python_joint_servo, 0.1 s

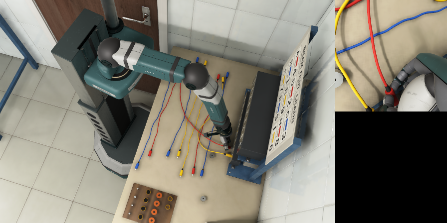R joints -6 78 83 -1 -112, 631 26 853, 55 -50 -67, -16 73 -67, 2, tips 18 34 106, 18 58 107, 7 45 63. Torso joints 877. Base. Camera 575 -499 2420, -18 33 -93, 88 47 -1
arm.servo_j([-0.110, 1.353, 1.456, -0.018, -1.961])
arm.gripper.move(0.002)
arm.move_thumb(0.018, 0.034, 0.106)
arm.move_index(0.018, 0.058, 0.107)
arm.move_middle(0.007, 0.045, 0.063)
torso.move(0.877)
base.move(0.000, 0.000, 0.000)

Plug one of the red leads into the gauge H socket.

arm.servo_j([-0.111, 1.360, 1.435, -0.004, -1.959])
arm.gripper.move(0.000)
arm.move_thumb(0.018, 0.040, 0.103)
arm.move_index(0.019, 0.051, 0.103)
